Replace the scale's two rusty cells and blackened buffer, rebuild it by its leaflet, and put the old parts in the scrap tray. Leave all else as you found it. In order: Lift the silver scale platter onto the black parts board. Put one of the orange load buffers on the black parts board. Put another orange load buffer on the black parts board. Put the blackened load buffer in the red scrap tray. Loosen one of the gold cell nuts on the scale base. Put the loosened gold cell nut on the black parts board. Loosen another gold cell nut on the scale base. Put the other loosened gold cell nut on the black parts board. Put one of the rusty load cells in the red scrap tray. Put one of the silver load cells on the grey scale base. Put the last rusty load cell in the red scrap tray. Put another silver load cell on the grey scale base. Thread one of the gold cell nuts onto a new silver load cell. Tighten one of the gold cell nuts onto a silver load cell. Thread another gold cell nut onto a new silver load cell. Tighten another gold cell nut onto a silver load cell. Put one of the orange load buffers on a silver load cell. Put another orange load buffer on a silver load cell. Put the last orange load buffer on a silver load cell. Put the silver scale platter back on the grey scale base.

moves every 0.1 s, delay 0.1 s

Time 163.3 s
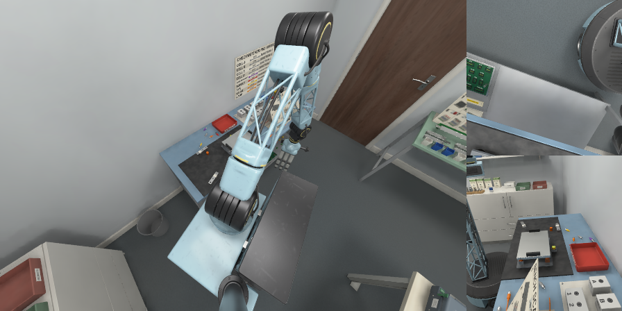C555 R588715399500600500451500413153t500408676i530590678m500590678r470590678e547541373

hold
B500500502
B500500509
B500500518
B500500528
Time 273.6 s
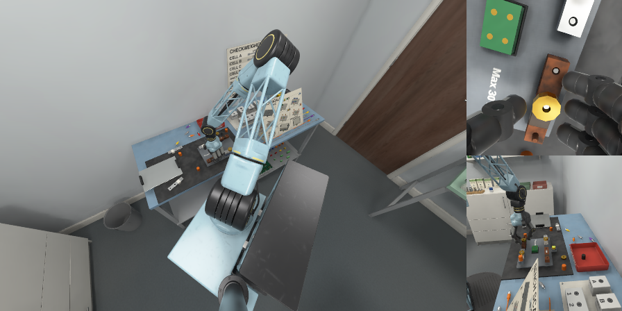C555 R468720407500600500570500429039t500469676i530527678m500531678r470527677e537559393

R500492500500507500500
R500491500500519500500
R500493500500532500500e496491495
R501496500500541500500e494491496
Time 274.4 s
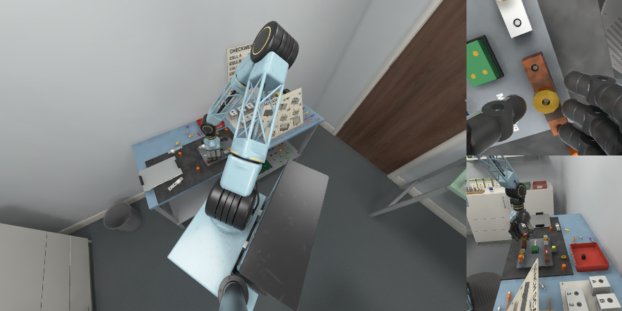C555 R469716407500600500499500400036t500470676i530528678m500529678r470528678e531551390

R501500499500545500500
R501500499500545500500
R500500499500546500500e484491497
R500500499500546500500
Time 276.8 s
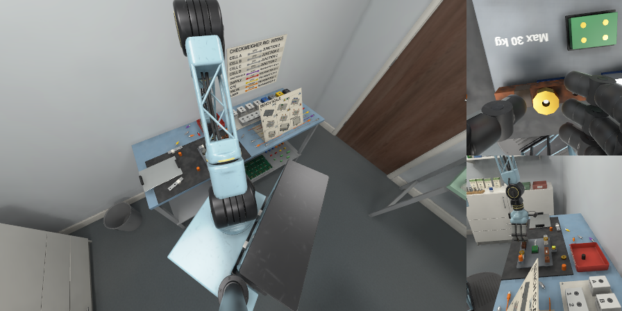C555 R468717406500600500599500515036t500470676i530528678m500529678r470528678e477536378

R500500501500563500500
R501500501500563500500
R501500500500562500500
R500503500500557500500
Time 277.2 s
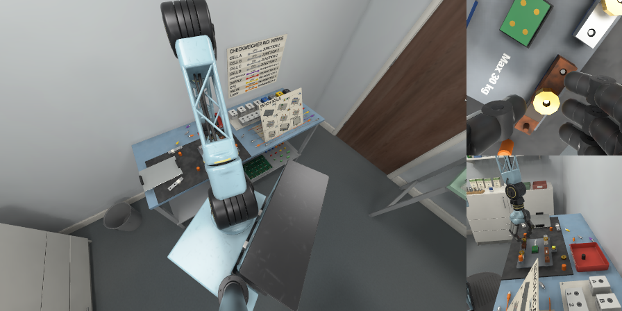C555 R468717407500600500574500433036t500470676i530528678m500529678r470528678e470536376

R500507500500549500500r500499500
R501509500500535499500t500503500i500497500m500496500r500496500
R501507500500520499500t500507500i500493500m500493500r500493500
R500504500500509500500t500510500i500490500m500490500r500490500
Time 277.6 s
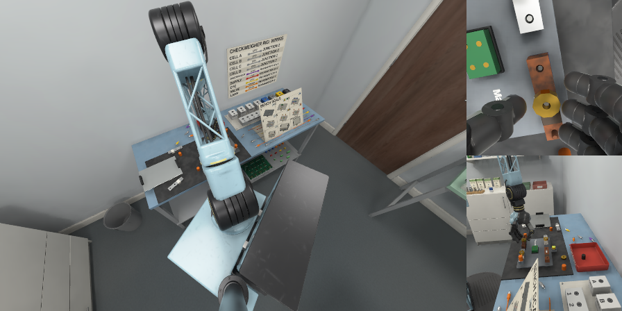C555 R468719407500600500521500402033t500471676i530527678m500527678r470526678e463539376

Rt500505500i500495500m500501500r500495500
Rt500499500i500495500r500495500
R500500500t500502499i500500499m500495498r500499499
Rt500505498i500499499m500492498r500498499
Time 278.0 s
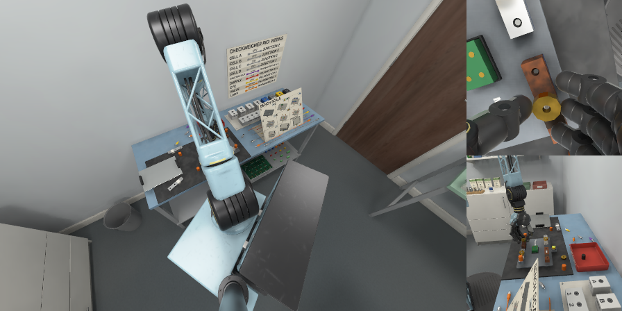C555 R468720407500600500516500401029t500475676i530519678m500527679r470518678e464540377

R500500500501498500500t500509497i500498499m500491498r500497499
R500500500500491500500t500509497
R500499499500481500500
R500499499500465500500m500491498
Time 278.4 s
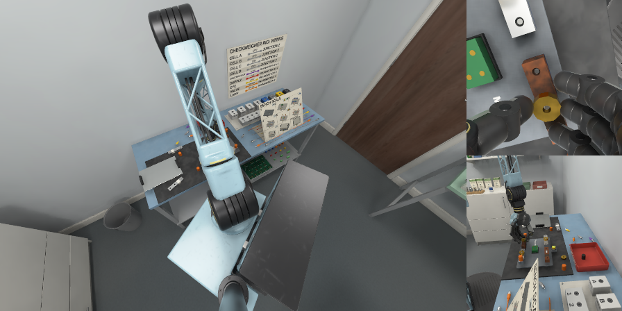C555 R468720407500600500525500403025t500477675i530517677m500526678r470515677e465539377

R499499499500451500500t500507498i500499500
R499500499500443500500e518498505
R499500499500442500500t500507498
R500500498500442500500i500499500
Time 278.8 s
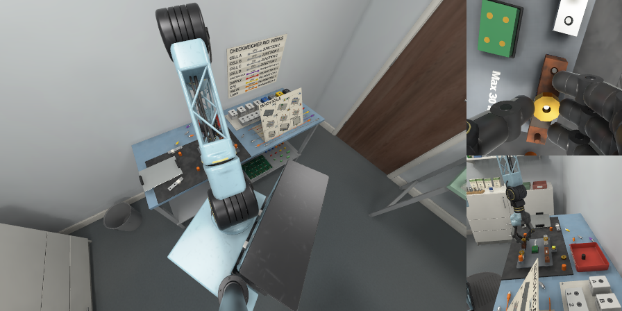C555 R468720407500600500581500441023t500478675i530516677m500525678r470515677e471539379

R500500498500443500500
R500500498500443500500m500492498
R501500499500443500500
R501500499500443500500e519500506
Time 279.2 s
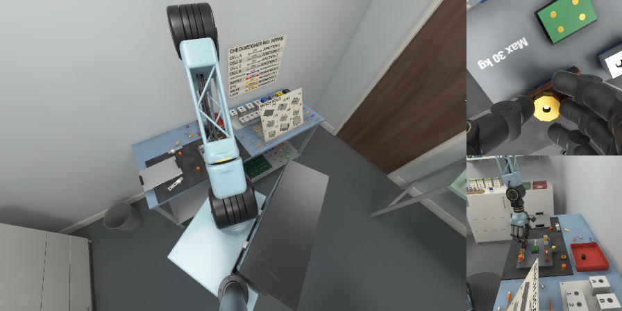C555 R468720406500600500598500518023t500478675i530516677m500525679r470515677e476538380

R501500499500443500500
R501500499499442500500
R501500499499442500500
R501500500500442500500
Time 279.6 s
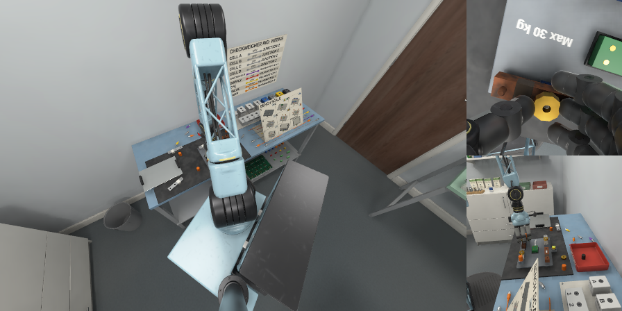C555 R468720406501600500554500584023t500478675i530515677m500525679r470515677e483539382

R501500500500443501500
R501500500500443500500
R501500501500443500500e530505507
R501500501500442500500
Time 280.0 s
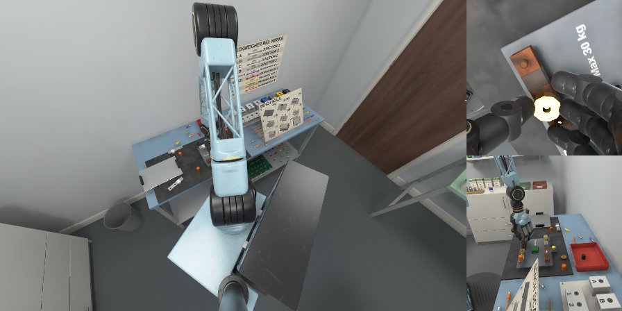C555 R469720406500600500466500594023t500478675i530515677m500525679r470515677e492540384

R501500501499443500500
R500500501499445500500
R500500501500447500500
R500500501500449501500
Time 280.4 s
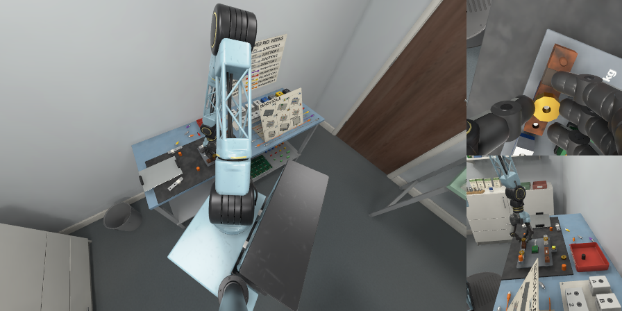C555 R469720406501600500414500550023t500478675i530515677m500525679r470515677e505542387

R500500501500451500500e529510506
R500500501500453500500
R499500501500454500500
R499500501500454500500m500491498r500499500e523510504
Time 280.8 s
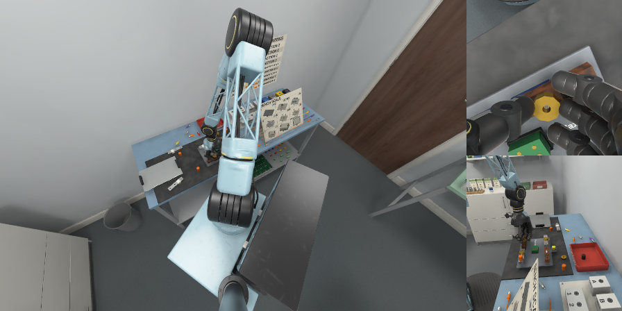C555 R469720407500600500401500484023t500478675i530515677m500525679r470515677e515546389

R499500501500454500500
R499500500500454500500
R499500500500454500500e519509503
R498499500500455500500
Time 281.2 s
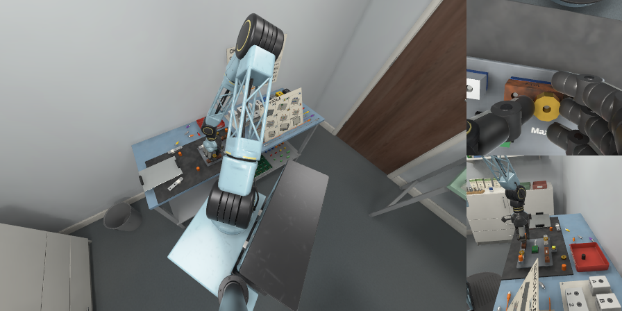C555 R469719407500600500432501427023t500478675i530515677m500524679r470514677e523550391

R499499500500456500500
R499499500500456500500e515508502
R499499499500455500500t500507498i500499500m500490497
R500499499500456500500e516509502
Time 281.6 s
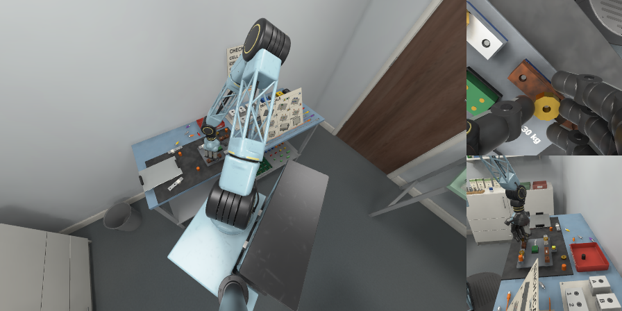C555 R469719407500600500488500401023t500478675i530515677m500525679r470514677e530553392

R499499499500457500500
R499499500500459500500
R500499500500465500500e510506501
R499499500500474500500
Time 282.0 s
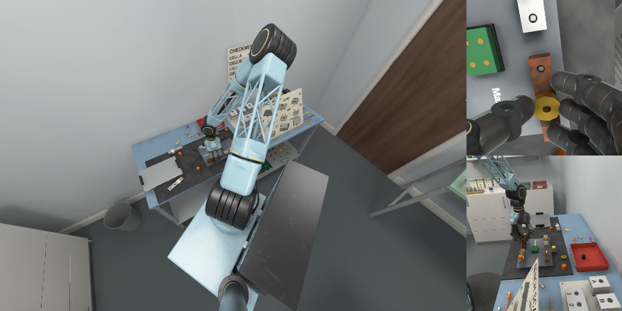C555 R468719407500600500546500411023t500479675i530515677m500525679r470514677e534556392

R499499499500486500500
hold
hold
R501500500
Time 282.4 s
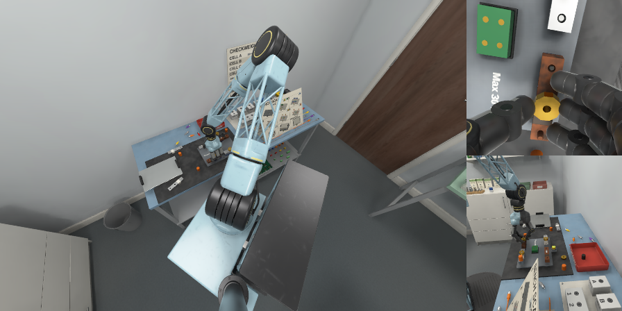C555 R468719407500600500561500421023t500479675i530515677m500525679r470514677e535556392

hold
R500500500
R500498500
R500492500
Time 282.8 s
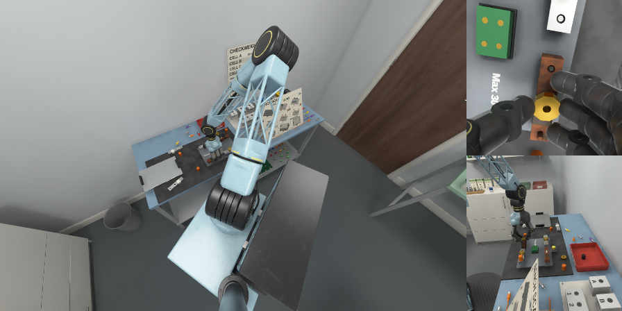C555 R468719407500600500561500421023t500479675i530515677m500525679r470514677e535556392

R496486499
R488482498
R475483498
R458487497e477500507
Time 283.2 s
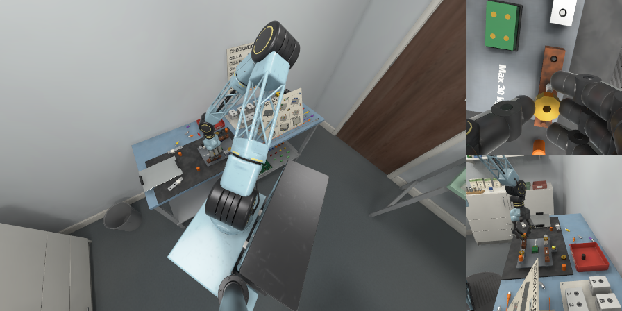C555 R464712407500600501561500420023t500479675i530515677m500525679r470514677e532552390

R445494495m500489496r500499500e466508515
R440503494
R443512495
R452525495
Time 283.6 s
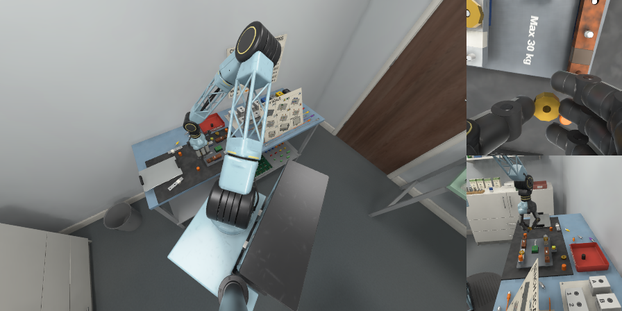C555 R441713404501600500561500420023t500479675i530515677m500525679r470513677e516557397

R465535496e464532523
R479541498
R491539499500500501500
R497529499
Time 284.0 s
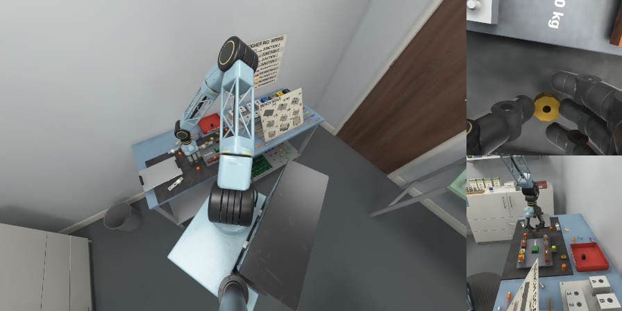C555 R431728403501600500561499421023t500478675i530515677m500525679r470513677e504570405

R499517499t500504499m500493498
R500507500t500501500m500499500
Rt500499500i500501500m500501500r500501500
hold
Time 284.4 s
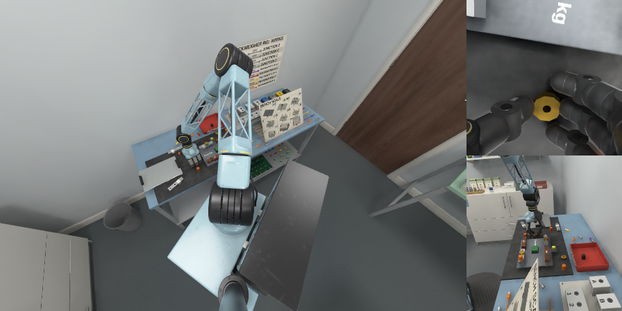C555 R430733403500600500561500420025t500477676i530515677m500526679r470513677e502573407

R501500500t500499500i500502500m500501500r500502500
R501500500i500502500r500502500
Rt500496499i500505500m500505500r500505500
Rt500491500i500511501m500508500r500512501
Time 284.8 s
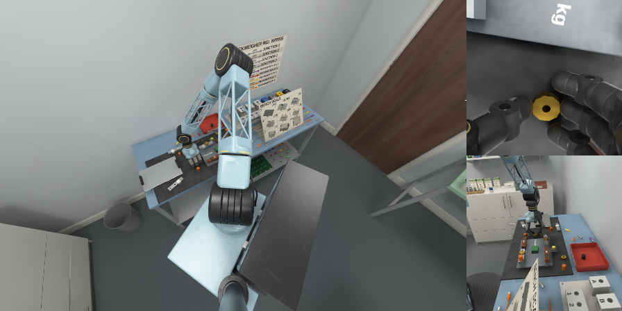C555 R431733403500600500561500420028t500476676i530517677m500527679r470516677e502573407

Ri500510501m500508499r500512501
Rt500496500i500507501m500506499
Rm500501499
Ri500502500m500497500r500502500
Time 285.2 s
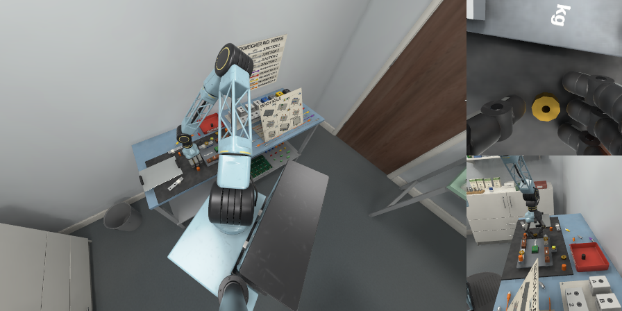C555 R431733403500600500561500420042t500469676i530527678m500534678r470527678e502573407

Rm500495500
Ri500501500m500495500
hold
hold
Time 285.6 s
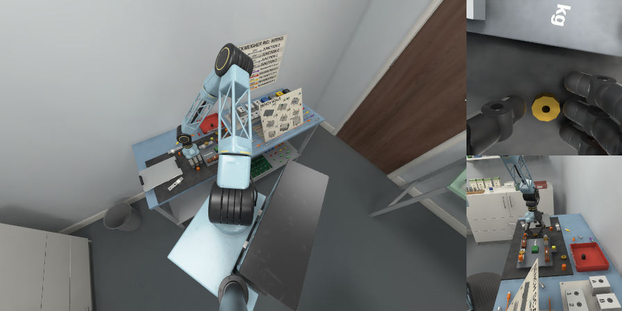C555 R431733403500600500561500420037t500469676i530528678m500529678r470528678e502573407

R500491500e504494497
R500481500500501500500t500501500e508487494
R501473500500507500500t500502500i500499500m500499500r500499500e510480490
R503471500500516500500t500501500i500500501e509475487
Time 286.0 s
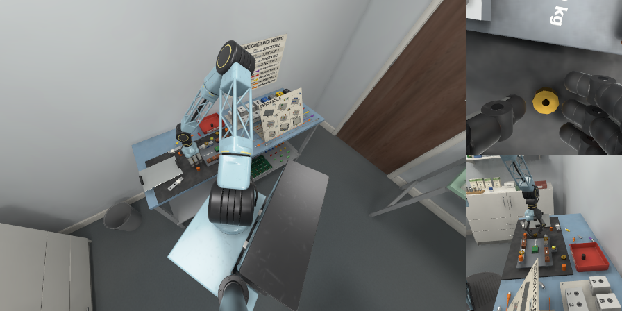C555 R431726403500600500558500418035t500470676i530528678m500528678r470528678e504568404

R507472501500530500500e507473485
R510473501500543500500e505471483
R513479501499550500500i500500499
R515484501499551500500
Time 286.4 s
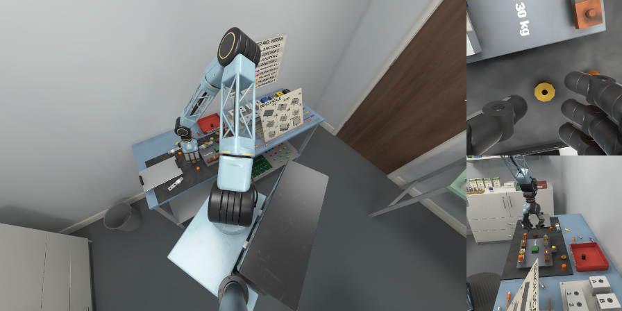C555 R435716404500600500508500400034t500470676i530528678m500528678r470528678e506556398

R515489501499550500500e497477484
R516491501500550500500e495479485
R516494501500551499500e493481486
R517495501500551499500
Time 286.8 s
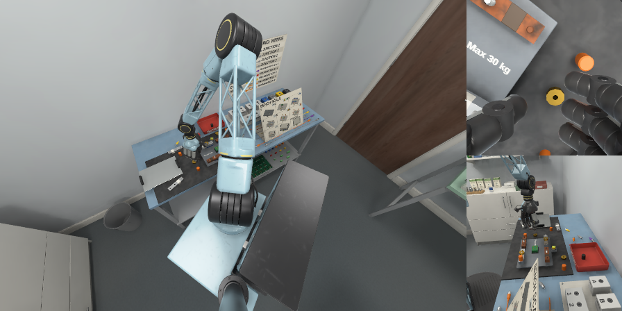C555 R441712404500600501440500420034t500470676i530528678m500528678r470528678e504547391

R517497500499552500500
R518497501499552500500
R518498501500553500500e487485487
R518499501500554500500
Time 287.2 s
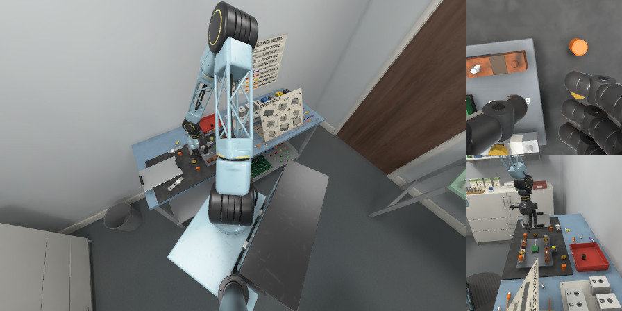C555 R448711404500600500402500481034t500470676i530528678m500528678r470528678e499540385

R520500501500555500500
R522500502500555499500
R524499502500553499500
R526499501500550500500
